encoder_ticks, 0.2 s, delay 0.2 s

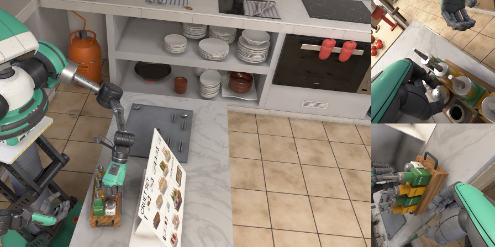R joints -52 67 24 126 121 -37 52, 322 -194 139, -2 100 -7, 68 -4 -74, 30, tips 15 24 125, 21 70 125, 4 69 125, -12 70 122, -28 72 109. L joints 62 17 -65 83 78 -69 -33, 462 -80 122, 0 2 -100, -3 100 2, 14, tips 16 -26 125, 15 -66 125, 7 -44 75, -10 -40 66, -21 -39 60. Torso joints 348. Base. Camera 917 -818 1232, -19 73 -66, 94 32 9
1460,2811,2319,3479,3423,1628,2638,30,15,24,125,21,70,125,4,69,125,-12,70,122,-28,72,109,2752,2241,1308,2993,2937,1263,1669,14,16,-26,125,15,-66,125,7,-44,75,-10,-40,66,-21,-39,60,348,0,0,2048

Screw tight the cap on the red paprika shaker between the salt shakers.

1460,2810,2320,3480,3423,1627,2637,30,15,24,124,21,70,125,4,69,125,-12,70,122,-28,71,109,2740,2280,1293,3110,2760,1300,2021,15,14,-26,125,15,-67,125,7,-44,75,-10,-40,66,-21,-39,59,348,0,0,2048
